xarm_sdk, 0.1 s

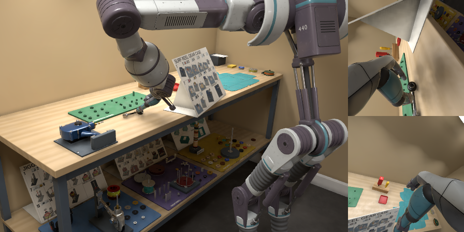R 597 67 567, 0 0 -100, 100 0 0, 119, tips 21 -14 152, 30 130 154, 6 130 155. L 463 464 44, 54 51 -66, -72 69 -5, 29, tips 21 -24 153, 22 -92 155, 9 -54 93. Base. Camera -923 989 584, 83 -42 -37, -44 -90 3
right.set_servo_cartesian([596.6, 66.9, 567.2, 179.9, -0.1, 89.9])
right.set_gripper_position(850)
right.move_thumb(21.3, -13.6, 151.9)
right.move_index(29.9, 129.6, 153.6)
right.move_middle(5.8, 130.3, 154.5)
left.set_servo_cartesian([463.2, 463.9, 44.0, -175.6, 48.2, -130.7])
left.set_gripper_position(207)
left.move_thumb(21.2, -23.7, 153.3)
left.move_index(22.0, -92.1, 154.7)
left.move_middle(8.6, -54.2, 93.0)
base.move(0.0, 0.0, 0.0)

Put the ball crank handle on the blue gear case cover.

right.set_servo_cartesian([597.2, 67.6, 566.7, 179.9, 0.0, 89.9])
right.move_thumb(21.2, -13.5, 151.9)
left.set_servo_cartesian([469.4, 467.6, 28.3, -175.5, 48.2, -130.7])
left.set_gripper_position(206)
left.move_thumb(21.0, -23.7, 153.4)
left.move_index(21.6, -91.7, 154.7)
left.move_middle(8.5, -54.2, 93.1)
base.move(-0.1, 0.0, 0.0)
